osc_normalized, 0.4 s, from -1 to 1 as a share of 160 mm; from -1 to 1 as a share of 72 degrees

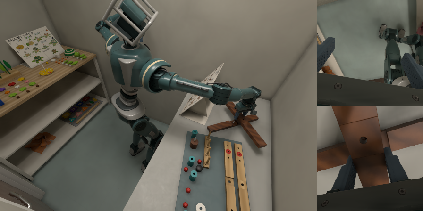R 468 -557 82, 0 1 -100, -91 42 0, 43. L 284 362 351, 1 1 -100, -1 -100 -1, 110. Base. Camera -358 -762 865, 43 56 -71, 79 -61 0

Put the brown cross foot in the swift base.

[0.236, 0.084, -0.120, 0.002, 0.001, 0.037, 0.39, 0.000, 0.000, 0.000, 0.000, 0.000, 0.000, -1.00, 0.000, 0.000, 0.000]
